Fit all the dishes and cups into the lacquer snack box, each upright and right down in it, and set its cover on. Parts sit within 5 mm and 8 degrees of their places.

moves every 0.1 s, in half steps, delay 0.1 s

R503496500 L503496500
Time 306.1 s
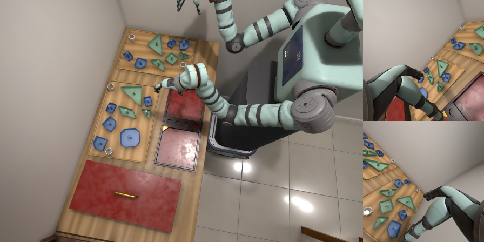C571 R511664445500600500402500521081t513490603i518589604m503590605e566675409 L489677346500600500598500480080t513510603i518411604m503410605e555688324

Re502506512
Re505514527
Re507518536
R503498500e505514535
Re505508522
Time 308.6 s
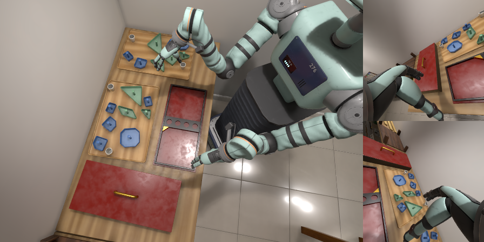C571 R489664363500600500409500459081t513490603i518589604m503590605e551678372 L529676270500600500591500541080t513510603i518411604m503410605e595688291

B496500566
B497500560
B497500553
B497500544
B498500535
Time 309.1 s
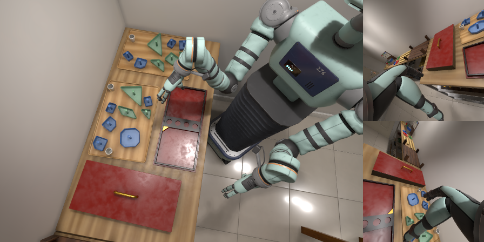C571 R493664333500600501420500440081t513490603i518589604m503590605e553678356 L553677251500600500580500560080t513510603i518411604m503410605e614688286

B499501525
L501498502 B499501515
hold
hold
hold
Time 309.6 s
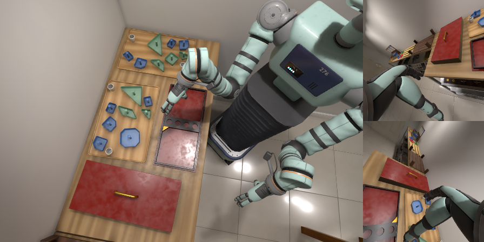C571 R495664326500600500423500436081t513490603i518589604m503590605e554678352 L560677247500600500577500564080t513510603i518411604m503410605e618688285

hold
hold
hold
R503496500
R502484493497500503500
R506456476492498509500e484488500
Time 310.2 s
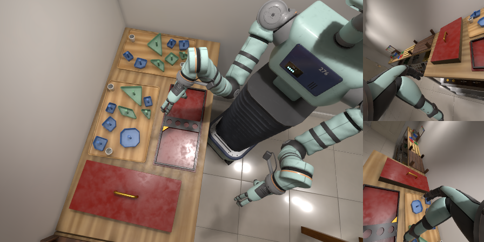C571 R495663325499600499423499436081t513490603i518589604m503590605e553678351 L560677247500600500577500564080t513510603i518411604m503410605e618688285

R514420454484494516500e470476499
R529386434477488522500e459464498
R551362418472484526500e451450497
R581348409471478527500e443436498
R612350407472472526500e439422502
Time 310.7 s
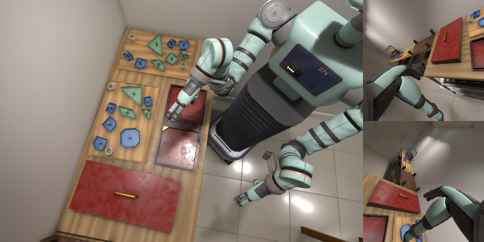C571 R506631305480595478435470431081t513490603i518589604m503590605e543665350 L559677247500600500577500564080t513510603i518411604m503410605e618688285

R639372413477470522500e437410508
R654406426486470514500e438394513
R653450443498476507500e443384519
R633494462510486499500e452380527
R598532483519498492500e463380534
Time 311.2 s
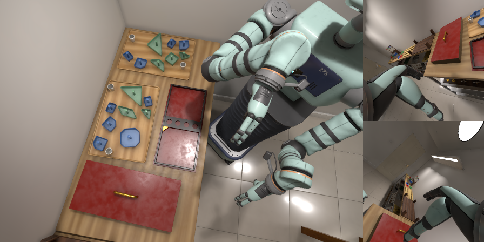C571 R544612285474591467455458421081t513490603i518589604m503590605e527635353 L560677247500600500577500564080t513510603i518411604m503410605e618688285

R556556505524514485500e469378547
R512566527526532481500e478384555
R475564545523548478500e486396558
R452556558518560477500e496406558
R439540567512566477500e500416562
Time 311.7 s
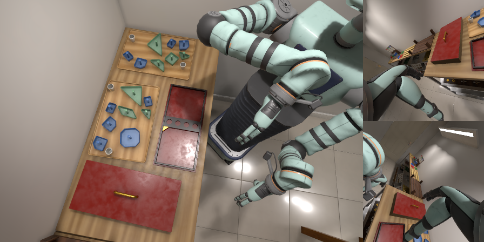C571 R545630294483598494424483437081t513490603i518589604m503590605e523604368 L560677247500600500577500564080t513510603i518411604m503410605e618688285

R435526569506566479500e503430560
R442514564503562482500e507444552
R452508555500554484500e507458543
R466504544499542490500e506472532
R480498529499526496500e504482520
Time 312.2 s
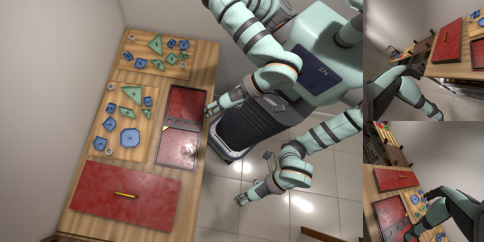C571 R531635310499600500401499485081t513490603i518589604m503590605e524590382 L560677247500600500577500564080t513510603i518411604m503410605e618688285

R493498514499512498500e502492509
R500498503
hold
R503496500
hold
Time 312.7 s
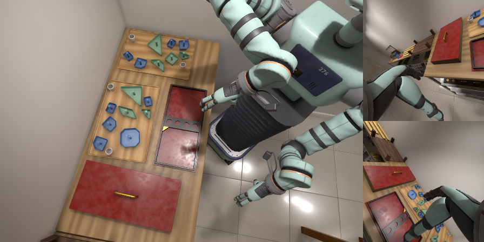C571 R529635312500600500400500491081t513490603i518589604m503590605e524588383 L560677247500600500577500564080t513510603i518411604m503410605e618688285

hold
hold
R505494503
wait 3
R498508504500496500500
R494522508500488500500
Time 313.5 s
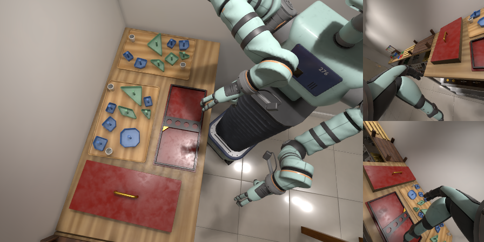C571 R530635312500600500400500490081t513490603i518589604m503590605e524589384 L560677247500600500577500564080t513510603i518411604m503410605e618688285

R483544514500470500500
R471562522500454500500
R463568528500442500500
R459568529500436500500
R460568530499434498500
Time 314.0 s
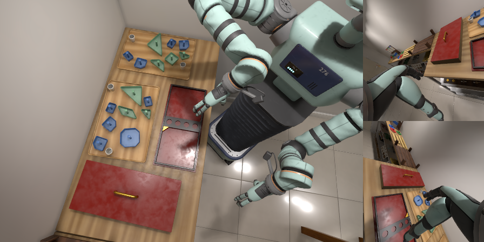C571 R522650316500600500412500452081t513490603i518589604m503590605e512612399 L559677247500600500577500564080t513510603i518411604m503410605e618688285

R460568530500432500500
R460568530500432503500
R461570528498434501500e508574572
R467570523500444500500
R476570518500458500500
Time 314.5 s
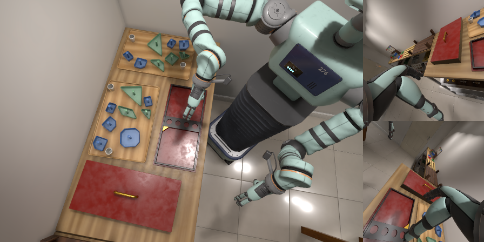C571 R511670324500600500457500410081t513490603i518589604m503590605e512633420 L560677247500600500577500564080t513510603i518411604m503410605e618688285

R488568510500474500500
R497568503
R503568500501496502500
R506568501
R504568499
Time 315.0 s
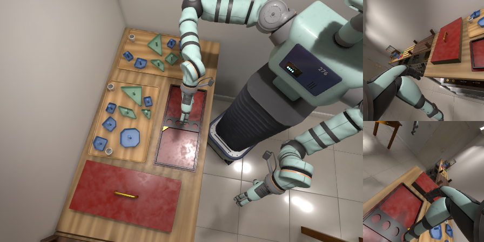C571 R508692326500600501473501404081t513490603i518589604m503590605e514644422 L559677247500600500577500564080t513510603i518411604m503410605e618688285

R503568500
R503568500
R503564500
R503546500
R503528500
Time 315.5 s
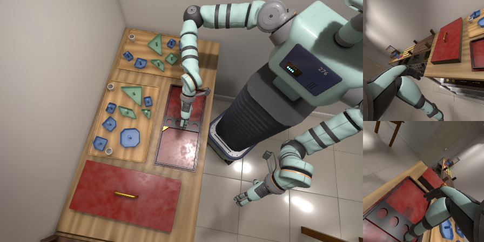C571 R508710326501600501473501404081t513490603i518589604m503590605e516654421 L559677247500600500577500564080t513510603i518411604m503410605e618688285

R503512500
hold
hold
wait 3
R503496497
hold
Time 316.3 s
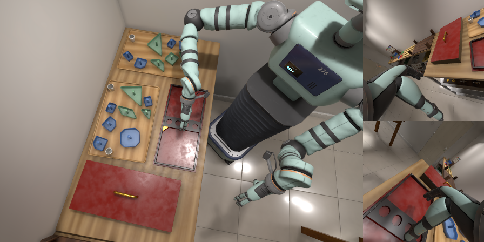C571 R508712326500600501473501404081t513490603i518589604m503590605e516656421 L559677247500600500577500564080t513510603i518411604m503410605e618688285

hold
hold
L500492503498500501500
R503496500 L486472509495504507500e497488487
L464436522489512515500e492474468
L442400543482522523500e483454449
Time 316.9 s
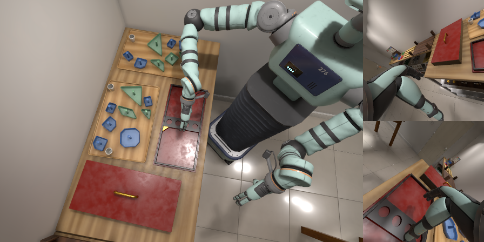C571 R508712326500600501473501404081t513490603i518589604m503590605e516655421 L555670249495600496579507560080t513510603i518411604m503410605e617685282

L428374570479530528500e478434433
L428360601477536529500e477410420
L442370627476542525500e482386413
L461396637479544515500e489364412
L484434628483538501500e502346421
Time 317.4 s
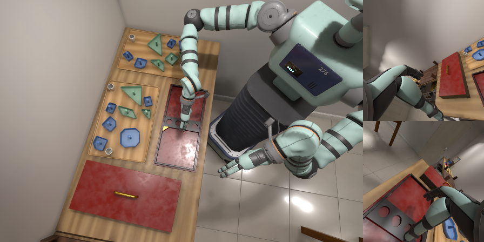C571 R508712326500600501473501404081t513490603i518589604m503590605e516655421 L537639274471594481589534530080t513510603i518411604m503410605e611658261

L508472600488526489500e518332431
L529500557496510480500e536326446
L547514510504492473500e555336460
L558512470512476474500e569348476
L565508446519462479500e581364487
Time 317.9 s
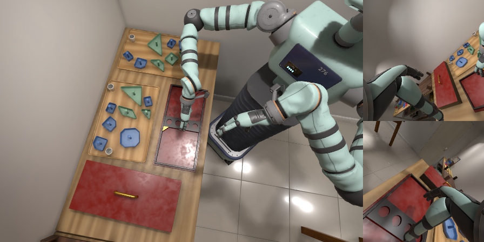C571 R508712326500600501473501404081t513490603i518589604m503590605e516656421 L543637290484596477596521520080t513510603i518411604m503410605e622613248

L567496436523454484500e582384499
L564490439525454489500e579412504
L553486451525460495500e568436506
L540484464519468497500e550456507
L528488477512478498500e531474506
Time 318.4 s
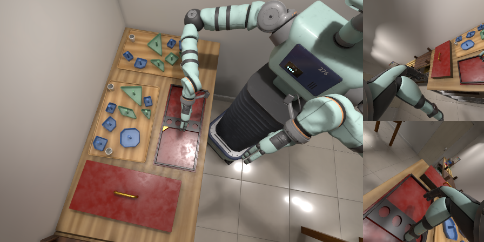C571 R508712326500600501473501404081t513490603i518589604m503590605e516655421 L560636275500600498580502560080t513510603i518411604m503410605e642590249

L512494490506490501500e513490503
hold
hold
hold
hold
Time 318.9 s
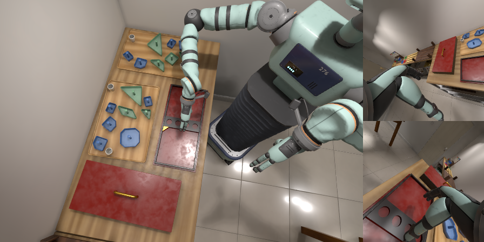C571 R508712326500600501473501404081t513490603i518589604m503590605e516655421 L561635273500600500577500564080t513510603i518411604m503410605e644588249

hold
hold
L507496502
hold
hold
L503496500
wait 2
R503496500 L503498500
L503502500
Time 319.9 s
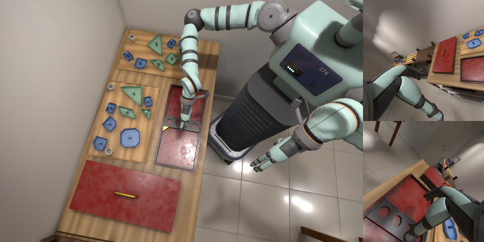C571 R508712326500600501473501404081t513490603i518589604m503590605e516655421 L561635273500600500577500564080t513510603i518411604m503410605e644588249

Re498506501 L503506500e497508500
Re496508501 L503508500e497512500
Re496508501 L503512500e497516500
Re496508501 L503512500e497518500
R501494502e494508502 L503516500e496522498
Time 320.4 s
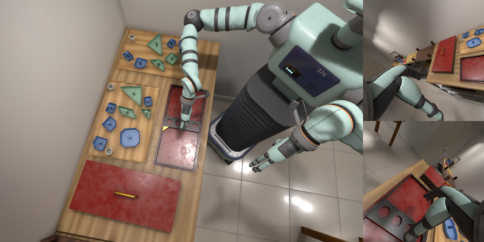C571 R508712326500600501473501404081t513490603i518589604m503590605e515657421 L561638273500600500577500564080t513510603i518411604m503410605e644591249

Re493510501 L503520500e496524498
Re493510501 L503522500500500500500e496526498
Re492512499 L504524502e495530497
Re490512501 L503526500e495532497
Re490514501 L503530500e495534497
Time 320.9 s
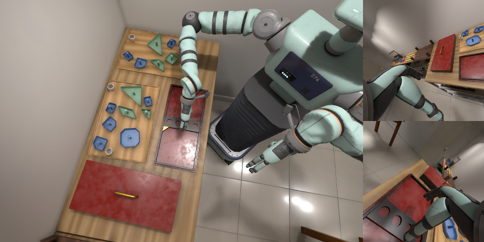C571 R508712326500600501473501404081t513490603i518589604m503590605e513660422 L561645273500600500577500564080t513510603i518411604m503410605e644599248

R503494500e490514501 L503532500e493536495
Re490514501 L503534500e493538495
R503494500498500501500e490516501 L503536500e492540494
Re490518501 L503536500e492540494
Re489516499 L503538500e492540494
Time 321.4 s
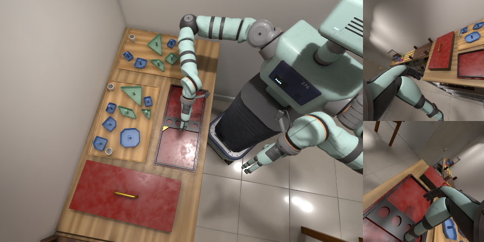C571 R508712326500600500473500404081t513490603i518589604m503590605e511664422 L561656273500600500577500564080t513510603i518411604m503410605e642609246

Re489516496 L503540500502500499500e491544492
Re489518496 L503540500e489544491
Re490518498 L503542500e489542491
Re490516498 L503540500e491540492
Re489516496 L503538500e491542492
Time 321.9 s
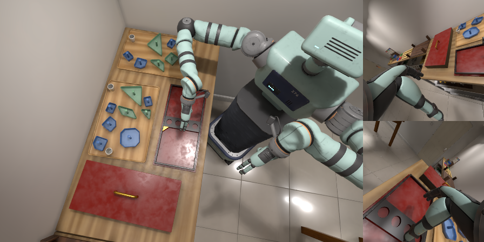C571 R508712326500600500473500404081t513490603i518589604m503590605e508669422 L561669273501600501577499564080t513510603i518411604m503410605e641621244

Re489520496 L503540500e489546491
Re491522495 L501540502e489546491
Re491522495 L501540502e489544491
Re491522495 L503538500e489544491
Re491522495 L504536502e491544489
